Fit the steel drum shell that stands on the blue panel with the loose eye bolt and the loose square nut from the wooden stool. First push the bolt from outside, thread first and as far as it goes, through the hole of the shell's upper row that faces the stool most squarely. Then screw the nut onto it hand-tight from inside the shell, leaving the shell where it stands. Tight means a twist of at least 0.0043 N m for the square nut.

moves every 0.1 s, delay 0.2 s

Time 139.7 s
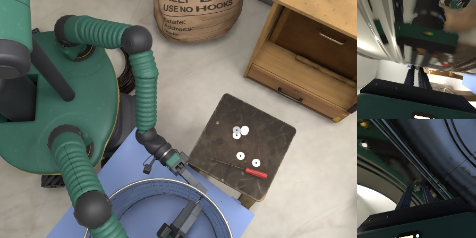C573 R523804270560500580467591525032e453747263 L529804278570500429502600503013e476754387

R499498502465500453500
R499498501465500453500
R499498500466500454500
R499498500466500454500
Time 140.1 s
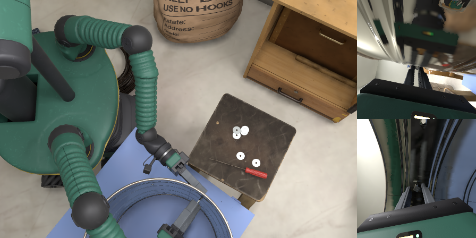C573 R523804271561500579533591475032e451747262 L529804278570500429502600503013e476754387

R499498500465500453500
R499498501465500453500
R499498501465500453500
R499498501465500454500
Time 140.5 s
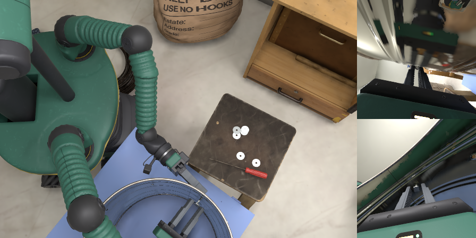C573 R523804270561500579576528442032e449747260 L529804278570500429502600503013e476754387

R499498500465500454500
R499498501465500454500
R498499500465500453500
R498498501465500453500
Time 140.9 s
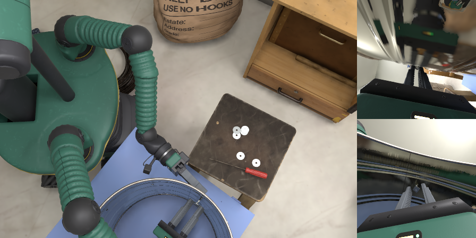C573 R523804270561500579567446449032e446748259 L529804278570500429502600503013e476754387

R499498500465500454500
R499498501465500454500e497503496
R499498501465500454500
R499499501465500454500
